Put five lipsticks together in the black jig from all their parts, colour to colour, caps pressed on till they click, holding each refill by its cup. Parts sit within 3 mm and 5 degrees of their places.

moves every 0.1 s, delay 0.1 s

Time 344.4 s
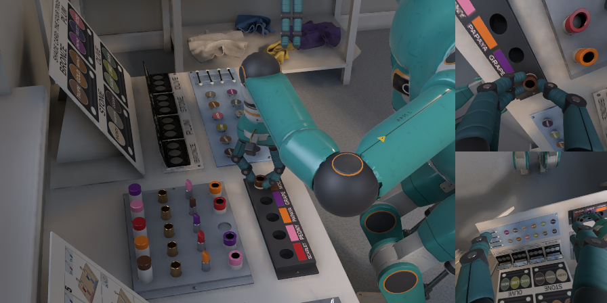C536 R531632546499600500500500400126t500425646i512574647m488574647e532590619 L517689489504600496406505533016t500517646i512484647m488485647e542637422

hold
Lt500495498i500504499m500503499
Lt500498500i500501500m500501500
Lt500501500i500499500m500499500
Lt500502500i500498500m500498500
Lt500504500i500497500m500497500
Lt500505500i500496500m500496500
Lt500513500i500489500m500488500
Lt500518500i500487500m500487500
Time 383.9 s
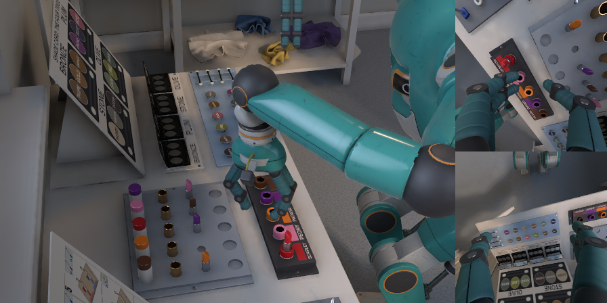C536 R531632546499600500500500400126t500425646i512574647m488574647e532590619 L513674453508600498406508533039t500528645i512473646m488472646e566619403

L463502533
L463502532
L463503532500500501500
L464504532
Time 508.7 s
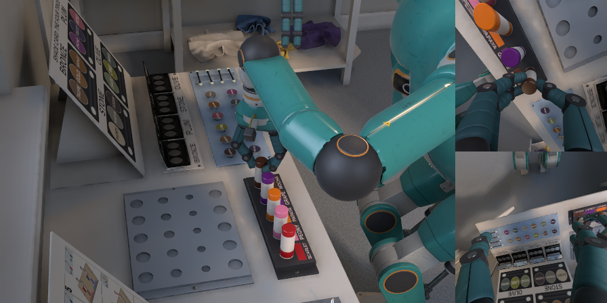C536 R531632546499600500500500400126t500425646i512574647m488574647e532590619 L516680489505600498406505533013t500515644i512485646m488485645e542629422

L501497499
L500495499
L500495500t500477488i500520491m500519492
L500497500t500482492i500516494m500514495
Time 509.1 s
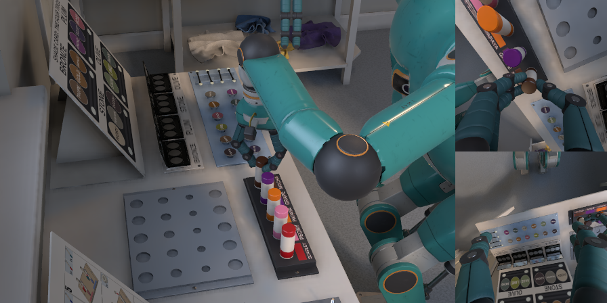C536 R531632546499600500500500400126t500425646i512574647m488574647e532590619 L516679489505600498406506533013t500515644i512485646m488485646e542628421

hold
hold
L500503500t500486494i500513495m500511496
L500505500t500495499i500504499m500504499
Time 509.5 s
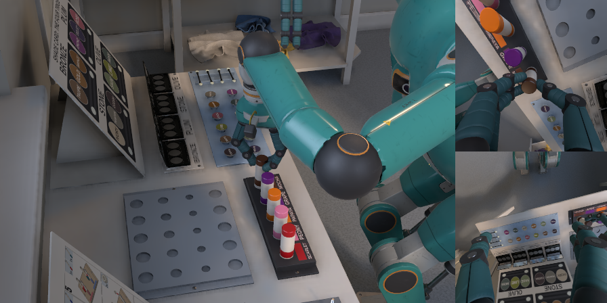C536 R531632546499600500500500400126t500425646i512574647m488574647e532590619 L516678489505600498406505533013t500515645i512485646m488484646e542628421

L500504501t500501500i500499500m500499500
Lt500502500i500498500m500498500
L500501500t500502499i500497500m500497500
Lt500503499i500496500m500496500
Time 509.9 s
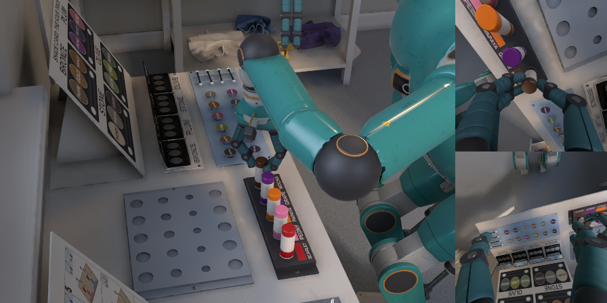C536 R531632546499600500500500400126t500425646i512574647m488574647e532590619 L516679489505600498406505533017t500517645i512483646m488483646e542628422

Lt500513500i500486500m500487500
L500499500t500520501i500480500m500480500
L500495500i500484500m500484500
L500489500m500491500
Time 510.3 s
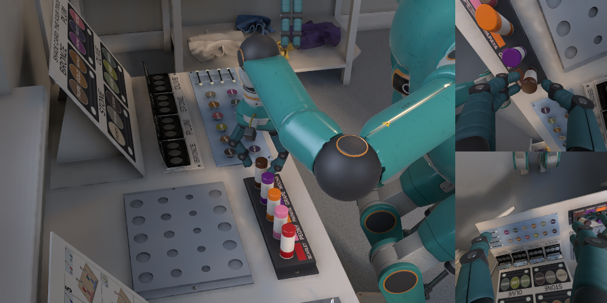C536 R531632546499600500500500400126t500425646i512574647m488574647e532590619 L516680489505600498406505533041t500529645i512471647m488471647e542628422

L501481500t500504500
L502472500
L506462501
L512456503e500469501
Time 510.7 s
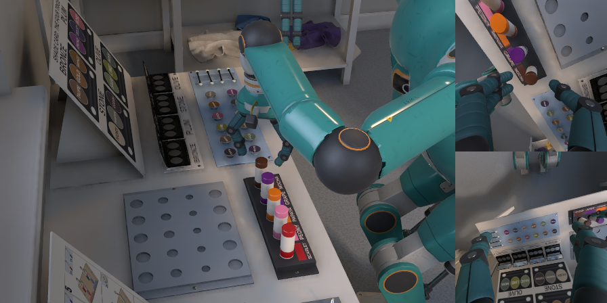C536 R531632546499600500500500400126t500425646i512574647m488574647e532590619 L517671489505600498406505533059t500539646i512463646m488462646e541625422

L519459504e503465499
L524467505e502475500
L522480504
L517489504
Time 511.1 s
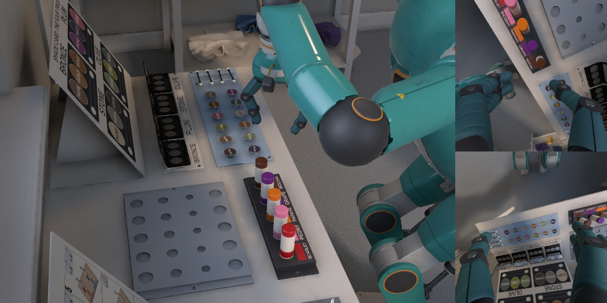C536 R531632546499600500500500400126t500425646i512574647m488574647e532590619 L523655490504600498406505533060t500539646i512462646m488462646e542612422

L509495502
hold
hold
hold
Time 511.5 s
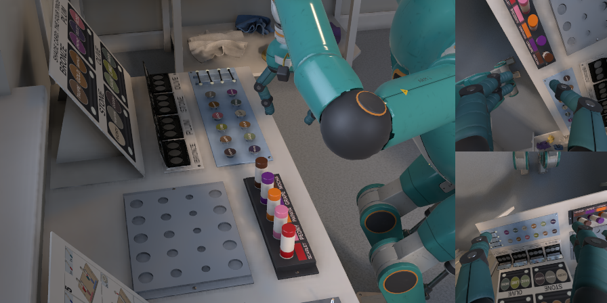C536 R531632546499600500500500400126t500425646i512574647m488574647e532590619 L529651492505600498406505533060t500539646i512462646m488462646e542610422

hold
hold
hold
hold
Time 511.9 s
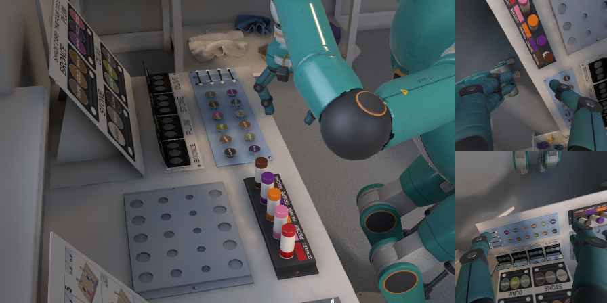C536 R531632546499600500500500400126t500425646i512574647m488574647e532590619 L529651492505600498406505533060t500539646i512462646m488462646e542610422

hold
hold
hold
hold
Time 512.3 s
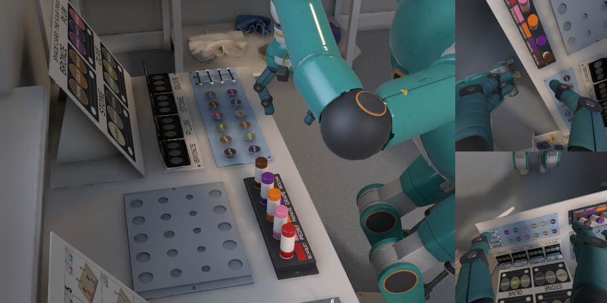C536 R531632546499600500500500400126t500425646i512574647m488574647e532590619 L529651492505600498406505533060t500539646i512462646m488462646e542611422

done
